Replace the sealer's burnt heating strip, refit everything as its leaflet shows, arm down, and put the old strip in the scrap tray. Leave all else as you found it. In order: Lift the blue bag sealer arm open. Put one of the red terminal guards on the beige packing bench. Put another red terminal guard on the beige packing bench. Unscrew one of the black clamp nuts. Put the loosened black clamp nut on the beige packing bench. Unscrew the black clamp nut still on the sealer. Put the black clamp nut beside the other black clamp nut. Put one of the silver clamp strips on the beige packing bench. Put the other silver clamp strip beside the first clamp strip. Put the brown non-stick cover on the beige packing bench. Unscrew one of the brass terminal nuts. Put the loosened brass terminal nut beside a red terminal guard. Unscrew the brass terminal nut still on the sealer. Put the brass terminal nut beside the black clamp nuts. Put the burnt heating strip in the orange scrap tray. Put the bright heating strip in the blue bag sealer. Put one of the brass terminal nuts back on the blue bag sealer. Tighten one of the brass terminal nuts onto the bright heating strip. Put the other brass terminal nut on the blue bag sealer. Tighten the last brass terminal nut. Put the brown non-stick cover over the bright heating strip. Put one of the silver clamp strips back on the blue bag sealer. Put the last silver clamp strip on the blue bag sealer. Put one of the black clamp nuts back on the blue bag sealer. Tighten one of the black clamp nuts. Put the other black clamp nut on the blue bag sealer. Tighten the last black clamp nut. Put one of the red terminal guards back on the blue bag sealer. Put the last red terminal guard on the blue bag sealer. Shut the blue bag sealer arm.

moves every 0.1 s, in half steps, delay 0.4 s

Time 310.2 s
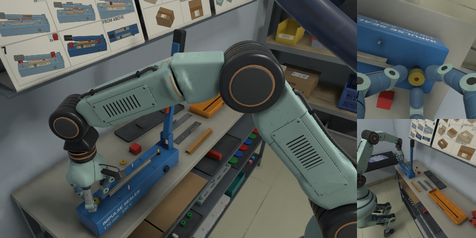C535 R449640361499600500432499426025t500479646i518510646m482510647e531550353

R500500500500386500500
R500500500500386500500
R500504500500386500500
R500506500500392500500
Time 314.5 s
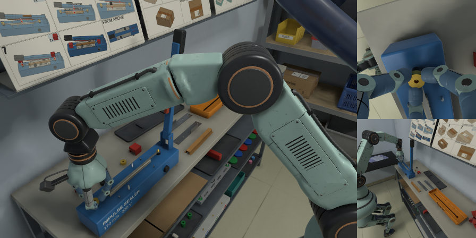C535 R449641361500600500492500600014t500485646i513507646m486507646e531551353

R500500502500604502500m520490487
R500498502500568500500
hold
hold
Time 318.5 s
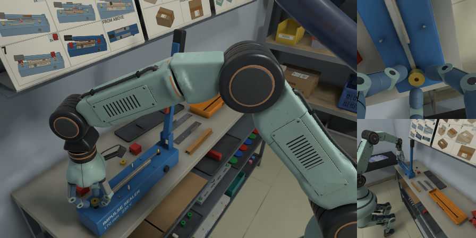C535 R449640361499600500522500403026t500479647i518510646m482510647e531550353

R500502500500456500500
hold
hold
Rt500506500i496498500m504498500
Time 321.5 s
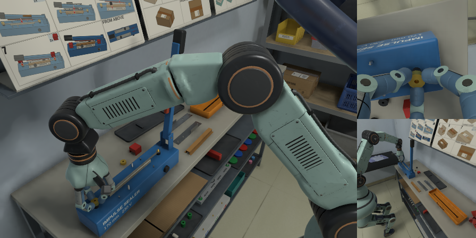C535 R449641361500600501401500487014t500485646i513508645m487508646e531551353

R500498500500614500500
R500500500500616500500i482488488m518485488
R500498500502614502500
R500498500502614500500
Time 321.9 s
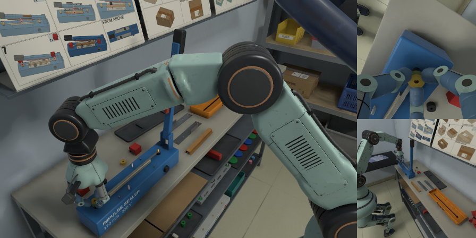C535 R449641361500600501426499567014t500485646i513508645m487508646e531551353

R500500500500616500500
R500500500500614500500
R500498500500614500500
R500498500500606500500
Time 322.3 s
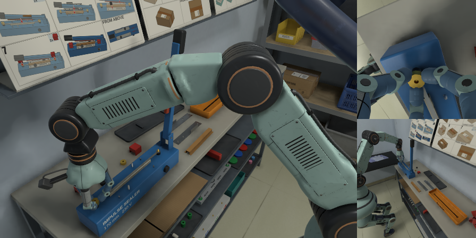C535 R449641361499600501503499600014t500485646i513508646m487508646e531551353

R500498500502566500500
R500498500502524500500
hold
hold
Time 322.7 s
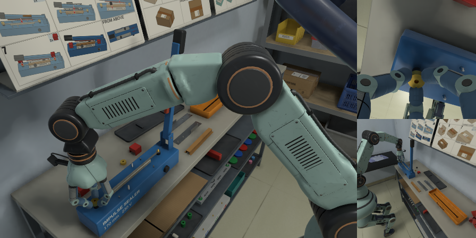C535 R449641361500600500578500562014t500485646i513508646m486507646e531551353

hold
hold
Ri483487488m519486487
hold
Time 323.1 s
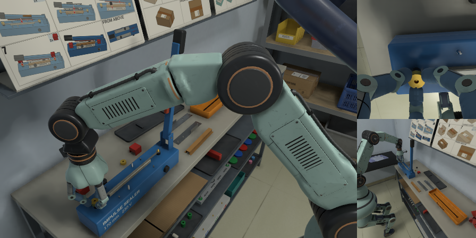C535 R449641361500600500593500536014t500485646i513508646m486507646e531551353

hold
Rt500509496i491493495m510492494
Rt500501500i499500500m501500500
Rt500498500i502501500m498501500
Rt500496500i503502500m496502500
Ri503502499
hold
Rt500498500i501500500
R500500500i501500501
R500498500500476500500m500501500
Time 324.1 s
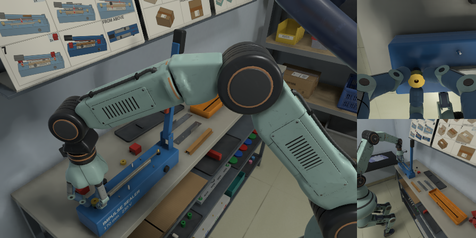C535 R449641361500600501593500537019t500483647i515509646m484509647e531551353

R500494500500432500500
R500494500500400500500i501500500
R500498500498392500500
R500500500498390500500
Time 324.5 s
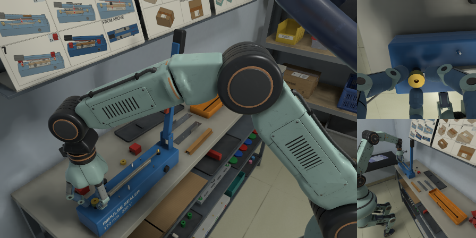C535 R449641361500600501592500539024t500480647i517510646m482510647e531551353

R500500502500390500500
R500500500500390500500
R500500500500392500500
R500500500500392500500
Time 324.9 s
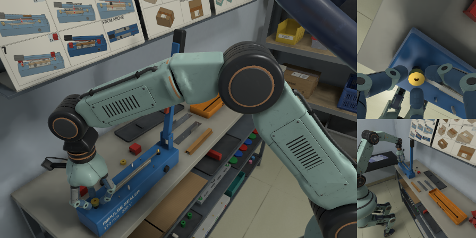C535 R449640361500600500544500590025t500480647i518510646m482511647e531551353

R500500500500390500500
R500500500500390500500
R500500500500390500500
R500500500500390500500
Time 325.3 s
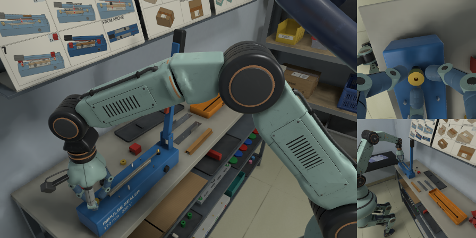C535 R449640361499600501463499593025t500480647i518510646m482511647e531550353

R500500500500392498500
R500500500500390498500
R500500500500390500500
R500500500500392500500
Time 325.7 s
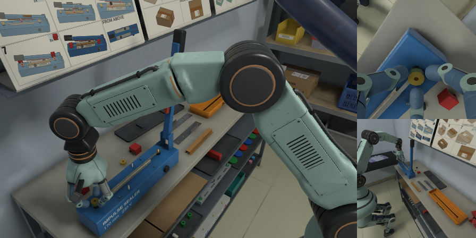C535 R449640361499600501406499535025t500480647i518510646m482511647e532550353

R500500500500390500500
R500500500500390500500
R500500500500390500500
R500500500500392500500
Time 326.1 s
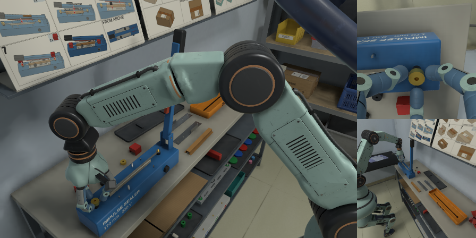C535 R449640361499600500411499455025t500480647i518510646m482511647e531550353

R500500500500390500500
R500500500500390500500
R500500500500390500500
R500502500500390500500
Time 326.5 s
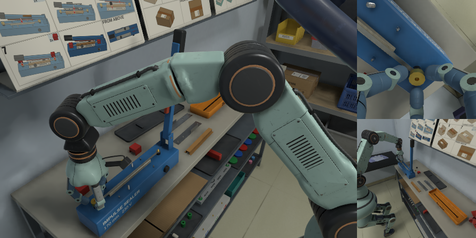C535 R449640361499600500473500404025t500480647i518510646m482511647e531550353

R500504500500392500500
R500504500500416500500
R500502500500460500500
R500502500500490500500
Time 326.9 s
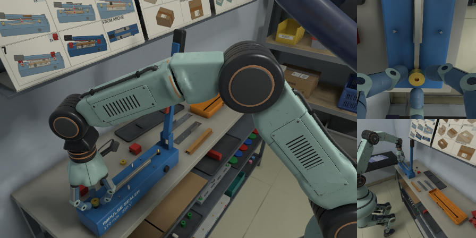C535 R449640361499600500553500415025t500480647i518510646m482511647e531550354

hold
hold
hold
hold
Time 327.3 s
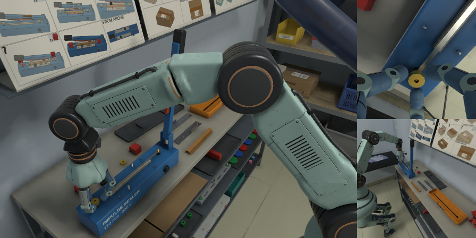C535 R449641361500600500586500450025t500480647i518510646m482511647e531551354

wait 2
Rt500506500i496498500m504497500
hold
Rt500506500m504497500
Rt500501500i496498500m501500500
R500502500t500504498i497498499m504497498
Rt500511495i489494494m512493493
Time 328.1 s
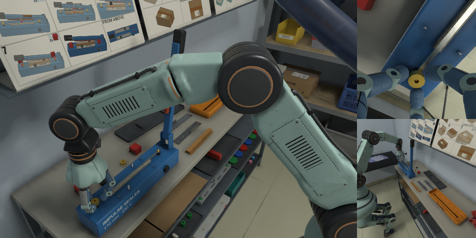C535 R449641361500600500586500450022t500482647i517510646m484510647e531551354

Rt500514493i485492491m517490490
hold
R500500500500524500500i487492492m515491492
R500500500500568500500
R502500500500598500500
R502500500500608500500i485492491m515490491
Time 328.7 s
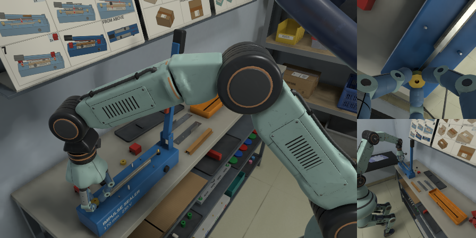C535 R449641361500600500586500450015t500486647i513508646m486508646e531551354

R500500500500608500500t500515493i483491490m517489490
R500500500500608500500t500516491i481490488m519488488
R500500500500610500500t500517490i480489487m520488487
R500500498500610500500t500517491
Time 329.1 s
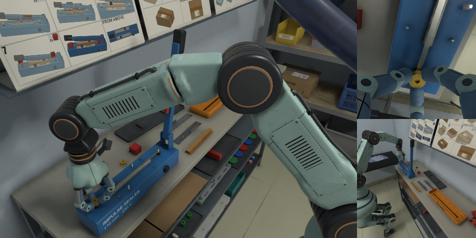C535 R449641361499600500557500418015t500486646i514507646m487508646e531551354

R500498498500608500500
R500498498500608500500
R500500498500608500500
R500500500500608500500
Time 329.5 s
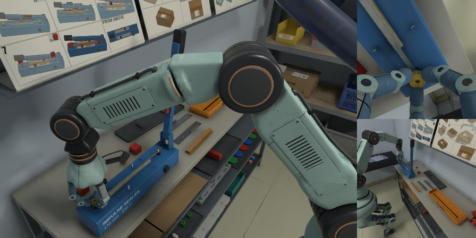C535 R449641362499600500479500402014t500486646i514507646m487508646e531551354

R498498500500608500500
R498498500500610500500
R498500500500608500500
R498500500500610502500
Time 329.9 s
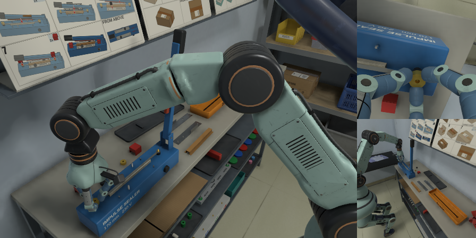C535 R449641362499600501414499449014t500486646i514507646m487507646e531550353

R498498500500610502500
R498498500500608500500
R498500500500608500500
R498498502502610500500i479490487m519489488
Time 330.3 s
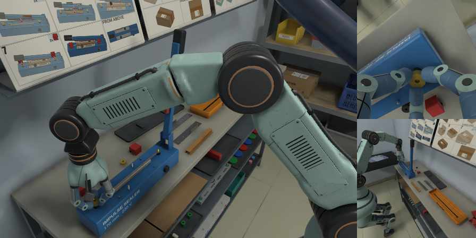C535 R449641361500600501404500528014t500486646i514507646m487507646e531551353

R498498502502608500500
R498498502500608502500
R498498502500610502500
R498498504500610500500i478492487m517487488
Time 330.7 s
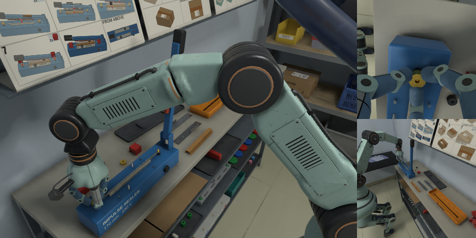C535 R449641361500600500455500589014t500486646i514507646m487508646e531551353

R500498504502584500500
R502498502502540500500i478499489m515481488
hold
R502498502500502500500i477502489m513478488
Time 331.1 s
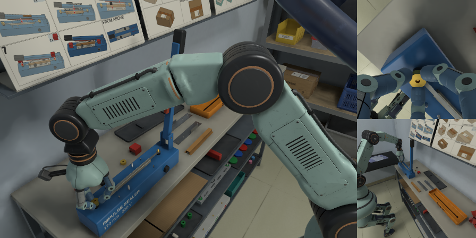C535 R449641361500600500535500594014t500486646i515504645m489510646e531551353

hold
Ri476503489m513477487
Rt500509496i489499495m509491495
Rt500501500i500499500m501501500
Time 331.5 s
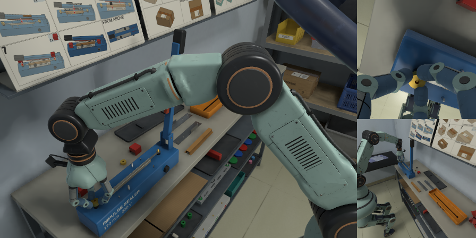C535 R449641361500600500567500574013t500486646i514501644m490512646e531551353

Rt500498500i502500500m499502500
Rt500496500i503502500m497502500
Rt500494499i504506500m494501500
Rt500494499i505508501m494499500
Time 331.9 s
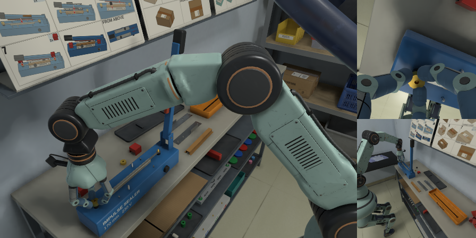C535 R449641361500600500568500574013t500486646i514502645m489511646e531551353

Ri502507501m495498500
Rt500498500
Ri499502501
hold
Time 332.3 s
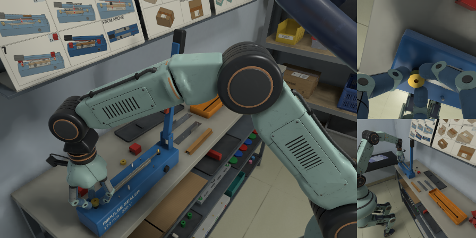C535 R449641361500600500568500574021t500482647i517503645m487514646e531551353

Rt500501500m499499500
hold
Ri500501500
R500490500t500499500m499500500
R500470500i501501500
R500460516500482500500
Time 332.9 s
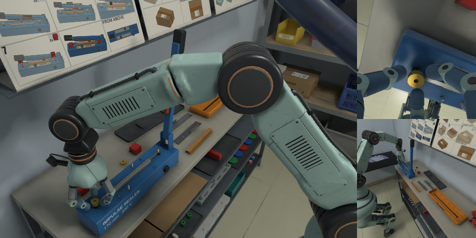C535 R449641361500600500568500574028t500478646i519510647m482511646e531551353

R504466543500450498500
R505482567500424498500
R507500583500408498500
R509512589500400498500
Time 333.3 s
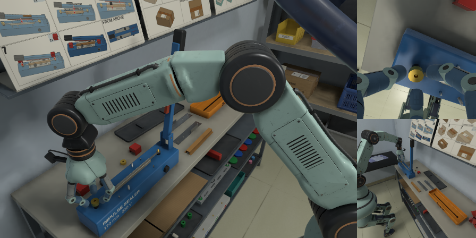C535 R449637362500600501566500575029t500477646i520511647m481511646e532550353

R508518591502396498500
R509518589502396498500
R509518589500396496500
R509520589500398496500
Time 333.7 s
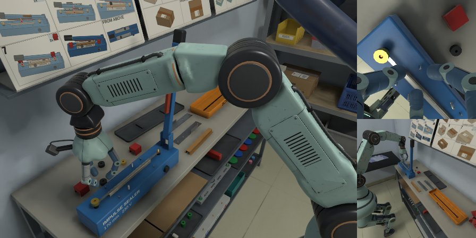C535 R451634377500600501513499599030t500477646i520511647m481511646e532550358

R509522589500396496500
R509530585500400496500
R508544579500408496500
R506552561502430498500
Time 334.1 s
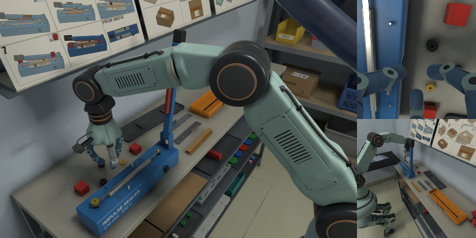C535 R452638397501600502439499579030t500477646i520511647m481511646e531554365

R503550530502462498500
R501536510502484500500
R500516502500496500500
hold
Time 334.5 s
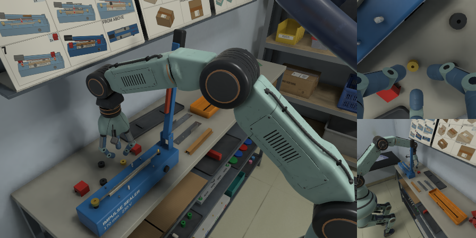C535 R454646415502600504402501521030t500477646i520511647m481511646e528561373

hold
hold
R502516498
R504532496
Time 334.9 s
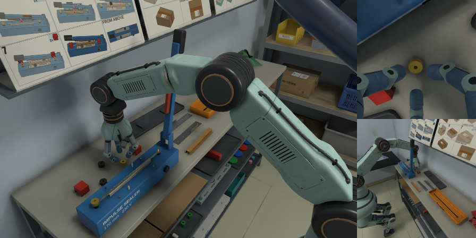C535 R455652418502600504400502509030t500477646i520511647m481511646e526564376

R504536498
R502528498
R500516500
hold
hold
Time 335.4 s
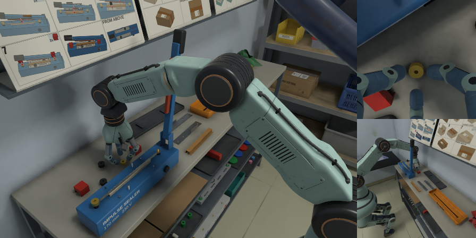C535 R455656417502600504400502509030t500477646i520511647m481511646e526565376

Rt500505500i495497500m504497500
Rt500501500i498499500m501499500
Rt500504499i494497498m506497498
Rt500508497i490494495m510494495
Rt500509497i489494495m511494495
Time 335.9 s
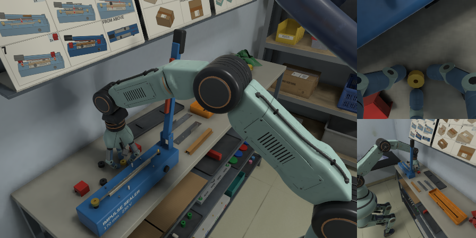C535 R455659417502600504400502509030t500477646i520511646m481511646e525566376

hold
hold
R500492500
R500482500
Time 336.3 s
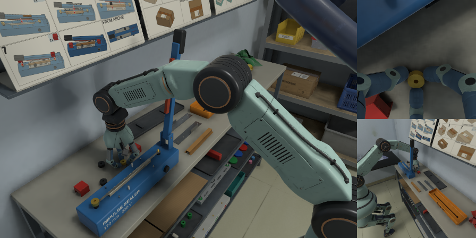C535 R455659417502600504400502509018t500482645i515508645m486508645e525566376

R500474500
R500472500
R498482500
hold
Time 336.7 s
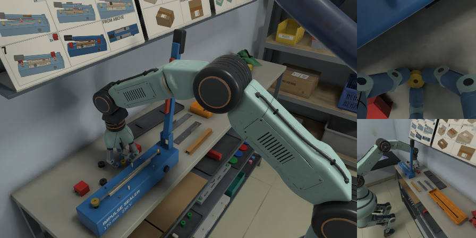C535 R455659417502600504400502509016t500483645i513508645m487507644e525566376

hold
hold
R506480501
R514458499500498500500
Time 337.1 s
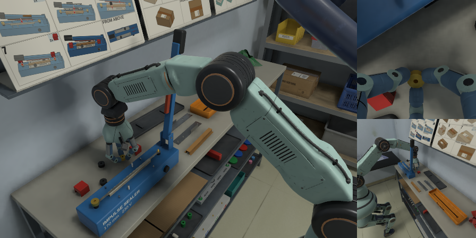C535 R455654417502600504400502509016t500483645i513508645m487507644e526564376

R535442496500494500500
R555438494500490500500
R575444492500488500500
R585458491500486498500
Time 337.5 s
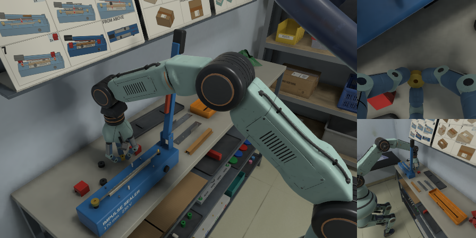C535 R455652417502600504400502509016t500483645i513508645m487507644e527563376

R587468491500486498500
R581478491500488498500
R563496493498490500500
R539512496498494500500
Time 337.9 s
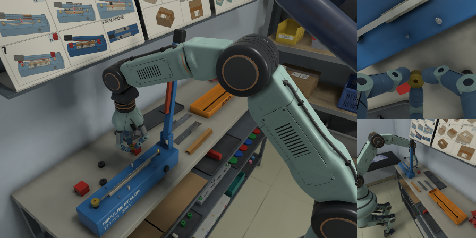C535 R467640416501600505400501503016t500483645i513508645m487507644e537551372

R516512498500496498500
R506504499500498498500
R502502500
hold
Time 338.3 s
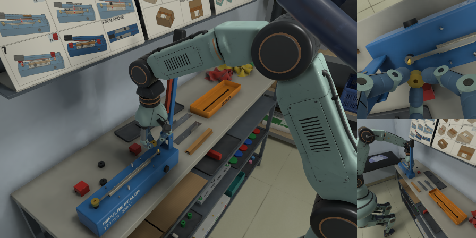C535 R484636414500600505400501493016t500483645i513508645m487507644e550541367

hold
R502506500
R502510500498502502500
R502512500498508502500
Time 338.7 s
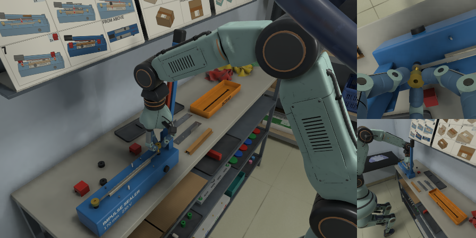C535 R486637413502600505400502491016t500483645i513508645m487507644e551541366

R502512502498518500500
R502512502498542500500
R502512502500558502500t500506497i494495496m507497497
R502508502500542504500
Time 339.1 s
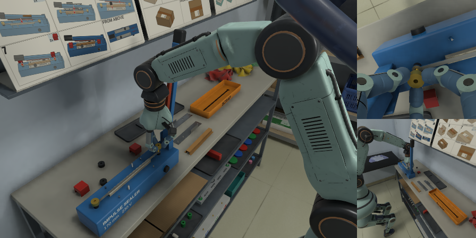C535 R486638413502600506400502492016t500483645i513508645m487507644e551541367

hold
R502500500498504502500
hold
hold
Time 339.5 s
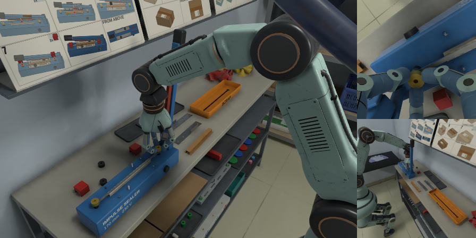C535 R486641414504600506402503519016t500483645i513508645m487508644e549542367

Rt500504498i495497498m505497497
Rt500501499i498499499m502499499
Rt500499500i501501500m499501500
Rt500497500i503501500m497502500
Rt500496500i503502500m497502500
Rt500497500
Ri502501500m498501500
Rt500498501i503502501m497501501
